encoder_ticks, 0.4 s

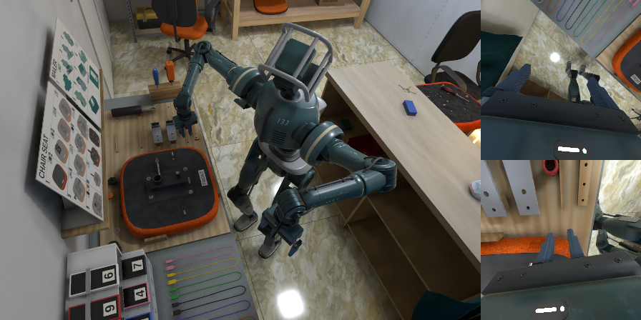R joints 67 95 -86 131 80 -74 141, 284 -380 117, 0 1 -100, -97 25 1, 26. L joints -29 130 36 89 124 -91 21, 449 366 385, 0 0 -100, 0 -100 0, 110. Torso joints 450. Base. Camera 850 553 1277, -45 -43 -78, -75 66 7
2814,3131,1068,3534,2955,1201,3657,26,1720,3522,2459,3064,3458,1014,2291,110,450,0,0,2048

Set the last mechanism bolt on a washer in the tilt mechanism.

2775,3321,946,3523,2917,1364,3442,26,1720,3523,2459,3062,3458,1013,2291,110,449,0,0,2048
